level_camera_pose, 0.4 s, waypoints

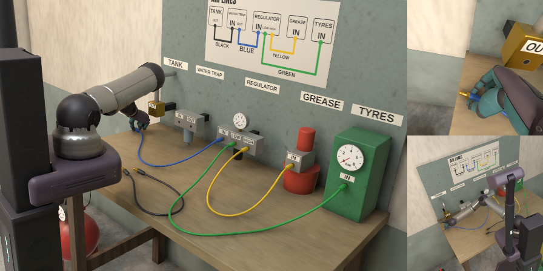R -272 670 1766, -23 91 35, 84 0 54, 5, tips 16 31 123, 16 58 125, 7 45 63, -10 41 56, -22 42 51. Base. Camera 684, 2 36 93, 100 -6 0
R432667691477591535584500554005t500500500i500500500m500500500r500500500l500500500 B500500500

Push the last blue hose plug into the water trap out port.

R432662689477591536584500554000t500509498i501491497r500502499l501499501
